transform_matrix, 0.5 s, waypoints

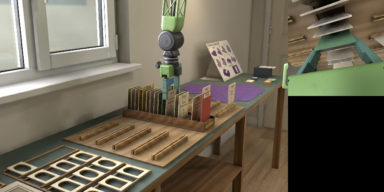R 701 168 134, 0 0 -100, 22 -98 0, 89. Camera -266 1244 489, 71 -66 -24, -69 -73 -2
matrix: 0.976 0.219 -0.003 0.701 0.219 -0.976 0.000 0.168 -0.003 -0.001 -1.000 0.134; gripper: 0.089

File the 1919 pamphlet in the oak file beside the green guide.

matrix: 0.976 0.219 -0.002 0.701 0.219 -0.976 0.000 0.168 -0.002 -0.001 -1.000 0.126; gripper: 0.087
